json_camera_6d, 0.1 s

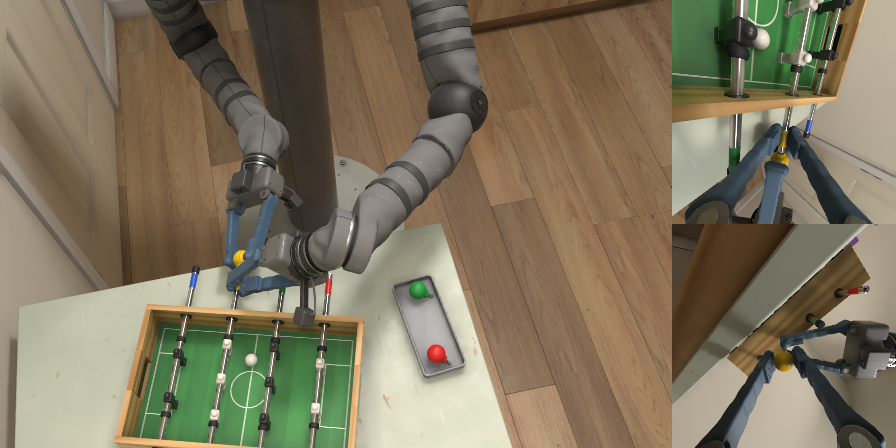R -157 57 1231, -9 86 -50, 81 -22 -54, 26. L -158 97 1203, -70 29 65, -70 -41 -58, 9. Camera 1143, -5 -50 -86
{"right": {"position": [-0.157, 0.057, 1.231], "rotation": [0.574, 0.456, 0.681, 0.814, -0.221, -0.537], "gripper": 0.026}, "left": {"position": [-0.158, 0.097, 1.203], "rotation": [-0.095, 0.864, -0.495, -0.704, -0.410, -0.580], "gripper": 0.009}}

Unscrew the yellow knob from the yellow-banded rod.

{"right": {"position": [-0.157, 0.057, 1.231], "rotation": [-0.029, 0.494, 0.869, 0.995, 0.097, -0.022], "gripper": 0.000}, "left": {"position": [-0.158, 0.097, 1.203], "rotation": [-0.098, 0.861, -0.498, -0.704, -0.414, -0.577], "gripper": 0.000}}
